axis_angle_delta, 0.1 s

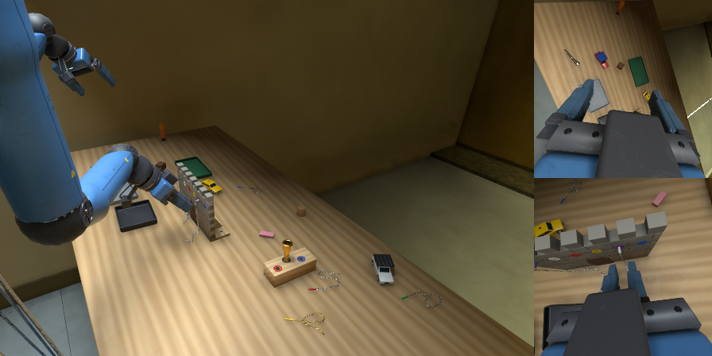R 508 -151 913, 51 -37 -78, -59 -81 0, 19. L 631 217 1180, 64 0 -77, 36 -88 30, 94. Base. Camera -188 -654 1455, 82 30 -48, 36 -93 2

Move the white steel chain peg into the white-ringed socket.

right position: 1.6 -1.0 0.0; rotation: 0.02 -0.45 -0.89 0.2; gripper: 1.6
left position: 0.0 0.0 0.0
base: 0.0 0.0 0.0
